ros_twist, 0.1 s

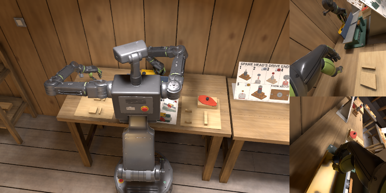R 491 -121 149, 1 5 -100, -13 -99 -5, 31, tips 14 24 124, 24 70 125, 5 70 126, -11 43 56, -22 42 51. L 402 352 168, 13 -23 -97, -48 84 -26, 24, tips 15 -27 124, 21 -66 126, 5 -66 125, -13 -67 121, -27 -68 110. Base. Camera -1079 -141 1501, 69 6 -72, 5 -100 -3

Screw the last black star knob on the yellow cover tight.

right_twist: {linear: {x: -0.005, y: -0.006, z: 0.015}, angular: {x: 0.01, y: -0.01, z: 1.64}}
right_gripper: {position: 0.049}
right_thumb: {thumb_x: 0.000, thumb_y: 0.000, thumb_z: 0.000}
right_index: {index_x: -0.001, index_y: -0.010, index_z: -0.001}
right_middle: {middle_x: 0.000, middle_y: 0.000, middle_z: 0.000}
right_ring: {ring_x: 0.000, ring_y: 0.010, ring_z: -0.010}
right_little: {little_x: 0.000, little_y: -0.010, little_z: 0.010}
left_twist: {linear: {x: 0.000, y: 0.000, z: 0.000}, angular: {x: 0.00, y: 0.00, z: 0.00}}
left_gripper: {position: 0.024}
left_thumb: {thumb_x: 0.000, thumb_y: 0.000, thumb_z: 0.000}
left_index: {index_x: 0.000, index_y: 0.000, index_z: 0.000}
left_middle: {middle_x: 0.000, middle_y: 0.000, middle_z: 0.000}
left_ring: {ring_x: 0.000, ring_y: 0.000, ring_z: 0.000}
left_little: {little_x: 0.000, little_y: 0.000, little_z: 0.000}
cmd_vel: {linear: {x: 0.000, y: 0.000}, angular: {z: 0.00}}
